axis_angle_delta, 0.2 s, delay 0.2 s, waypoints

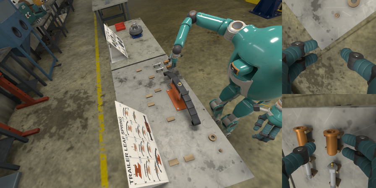R 435 -438 66, 0 -46 -89, 0 89 -46, 40, tips 0 -29 146, 12 28 147, -12 28 146. L 387 372 254, 28 13 -95, -64 -71 -28, 35, tips 0 27 146, 12 -25 147, -12 -25 147. Base. Camera 840 476 864, -4 -64 -77, -95 26 -17

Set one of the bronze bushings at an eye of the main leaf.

right position: -0.1 -1.0 -2.8; rotation: 0.43 0.31 0.85 0.9; gripper: 4.0; thumb: 0.0 -0.1 0.0; index: 0.0 0.1 -0.1; middle: 0.0 0.0 0.0
left position: 0.1 -0.1 -0.1; gripper: 3.4; thumb: 0.0 -0.2 0.0; index: 0.0 0.1 0.0; middle: 0.0 0.0 0.0
base: 0.0 0.0 0.0
